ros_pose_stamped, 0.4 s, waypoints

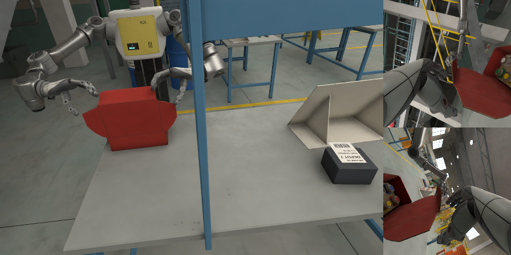R 762 -156 1058, 48 64 -60, -30 76 57, 85, tips 10 1 134, 25 102 136, 6 102 136, -11 103 131. L 755 151 1056, 52 -61 -60, 27 78 -57, 85, tips 10 -1 134, 24 -102 135, 7 -102 135, -11 -103 131. Base. Camera 1569 216 1409, -84 3 -54, 8 99 -8
right_pose: {position: {x: 0.7623, y: -0.1556, z: 1.0576}, orientation: {x: -0.058, y: 0.891, z: 0.340, w: 0.293}}
right_gripper: {position: 0.0851}
right_thumb: {thumb_x: 0.0104, thumb_y: 0.0006, thumb_z: 0.1337}
right_index: {index_x: 0.0247, index_y: 0.1017, index_z: 0.1357}
right_middle: {middle_x: 0.0065, middle_y: 0.1021, middle_z: 0.1356}
right_ring: {ring_x: -0.0110, ring_y: 0.1028, ring_z: 0.1312}
left_pose: {position: {x: 0.7548, y: 0.1514, z: 1.0562}, orientation: {x: 0.036, y: 0.893, z: -0.331, w: 0.304}}
left_gripper: {position: 0.0851}
left_thumb: {thumb_x: 0.0104, thumb_y: -0.0005, thumb_z: 0.1340}
left_index: {index_x: 0.0243, index_y: -0.1019, index_z: 0.1351}
left_middle: {middle_x: 0.0066, middle_y: -0.1017, middle_z: 0.1351}
left_ring: {ring_x: -0.0114, ring_y: -0.1027, ring_z: 0.1311}
base: {forward: 0.0000, left: 0.0000, turn_left: 0.000}

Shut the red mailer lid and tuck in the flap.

right_pose: {position: {x: 0.7618, y: -0.1491, z: 1.0523}, orientation: {x: -0.052, y: 0.891, z: 0.343, w: 0.292}}
right_gripper: {position: 0.0855}
right_thumb: {thumb_x: 0.0108, thumb_y: 0.0003, thumb_z: 0.1337}
right_index: {index_x: 0.0247, index_y: 0.1015, index_z: 0.1357}
right_ring: {ring_x: -0.0110, ring_y: 0.1026, ring_z: 0.1312}
left_pose: {position: {x: 0.7565, y: 0.1479, z: 1.0502}, orientation: {x: 0.029, y: 0.894, z: -0.334, w: 0.298}}
left_gripper: {position: 0.0848}
left_thumb: {thumb_x: 0.0101, thumb_y: -0.0005, thumb_z: 0.1339}
left_index: {index_x: 0.0243, index_y: -0.1017, index_z: 0.1351}
left_middle: {middle_x: 0.0067, middle_y: -0.1019, middle_z: 0.1351}
